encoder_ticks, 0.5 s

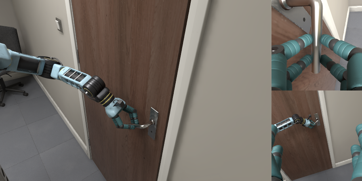R joints 27 41 -4 133 107 -60 80, 385 -59 1296, 18 98 -9, 96 -19 -22, 112, tips 19 -66 131, 19 66 131, -19 66 131, -19 -66 131. L joints -38 50 42 107 -142 53 -91, 415 634 986, 60 42 -68, 21 -91 -37, 8, tips 19 12 130, 19 -13 131, -19 -14 131, -19 11 130. Torso joints 774. Camera 849 273 1514, -64 55 -54, 63 78 4
2358,2519,1998,3567,3268,1362,2962,112,19,-66,131,19,66,131,-19,66,131,-19,-66,131,1618,2612,2528,3264,435,2649,1017,8,19,12,130,19,-13,131,-19,-14,131,-19,11,130,774

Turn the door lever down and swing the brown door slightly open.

2356,2520,2001,3568,3270,1362,2961,112,19,-66,131,19,66,131,-19,66,131,-19,-66,131,1573,2713,2549,3394,493,2904,1027,0,19,-14,114,19,27,101,-19,26,102,-19,-27,102,774
